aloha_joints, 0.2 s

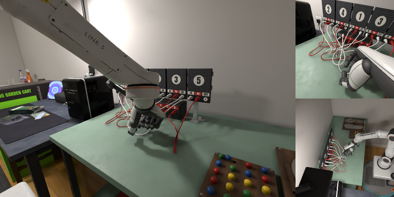R joints 22 2 130 -105 -48 125, 533 -16 802, -5 41 -91, 99 13 1, 4, tips 25 49 154, 25 86 157, 9 62 105, -14 57 93, -30 55 85. Torso joints 328. Base. Camera 131 -386 1097, 77 58 -28, 59 -81 -6
[0.393, 0.027, 2.262, -1.838, -0.835, 2.174, 0.03, 0.025, 0.049, 0.154, 0.025, 0.086, 0.157, 0.009, 0.062, 0.105, -0.014, 0.057, 0.093, -0.030, 0.055, 0.085, 0.328, 0.000, 0.000, 0.000]

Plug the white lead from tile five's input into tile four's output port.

[0.387, 0.054, 2.278, -1.790, -0.802, 2.100, 0.03, 0.025, 0.048, 0.154, 0.026, 0.086, 0.157, 0.008, 0.062, 0.105, -0.014, 0.057, 0.093, -0.030, 0.055, 0.084, 0.328, 0.000, 0.000, 0.000]
